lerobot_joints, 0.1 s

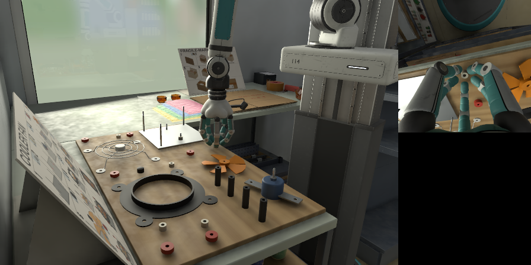R joints 43 43 131 3 6 -55, 317 -235 856, 0 1 -100, 99 15 0, 27, tips 0 -22 147, 20 -6 147, 13 18 147, -13 18 147, -20 -7 146. Torso joints 809. Base. Camera 1072 445 1243, -66 -67 -33, -71 70 1
{"j1.pos": 42.6, "j2.pos": 43.2, "j3.pos": 131.1, "j4.pos": 3.3, "j5.pos": 6.0, "j6.pos": -54.6, "grip.pos": 17, "thumb_x.pos": 0.0, "thumb_y.pos": -21.6, "thumb_z.pos": 147.0, "index_x.pos": 20.3, "index_y.pos": -6.3, "index_z.pos": 146.5, "middle_x.pos": 12.8, "middle_y.pos": 17.7, "middle_z.pos": 147.1, "ring_x.pos": -12.7, "ring_y.pos": 17.6, "ring_z.pos": 147.1, "little_x.pos": -20.2, "little_y.pos": -6.5, "little_z.pos": 146.4, "t1.pos": 808.8, "forward.pos": 0.0, "left.pos": 0.0, "turn_left.pos": 0.0}

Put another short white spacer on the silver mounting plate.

{"j1.pos": 42.6, "j2.pos": 44.8, "j3.pos": 130.5, "j4.pos": 3.9, "j5.pos": 4.9, "j6.pos": -55.0, "grip.pos": 17, "thumb_x.pos": 0.0, "thumb_y.pos": -21.4, "thumb_z.pos": 147.0, "index_x.pos": 20.3, "index_y.pos": -6.5, "index_z.pos": 146.9, "middle_x.pos": 13.1, "middle_y.pos": 18.1, "middle_z.pos": 147.1, "ring_x.pos": -12.8, "ring_y.pos": 17.4, "ring_z.pos": 146.6, "little_x.pos": -21.0, "little_y.pos": -6.8, "little_z.pos": 147.0, "t1.pos": 808.8, "forward.pos": 0.0, "left.pos": 0.0, "turn_left.pos": 0.0}
